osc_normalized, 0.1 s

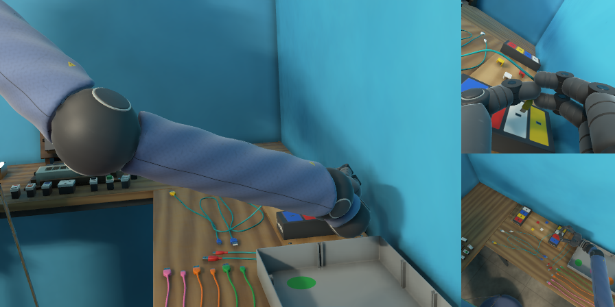R 860 -233 115, 23 97 -8, 85 -17 50, 0, tips 0 -8 159, 15 4 161, -15 5 160. Base. Camera 339 -1481 537, 23 94 -24, 97 -25 -6

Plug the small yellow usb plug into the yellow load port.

[-0.001, -0.001, -0.020, 0.000, 0.000, 0.000, 1.00, 0.000, 0.000, 0.000, 0.000, 0.000, 0.000, 0.000, 0.000, 0.000, 0.000, 0.000, 0.000]
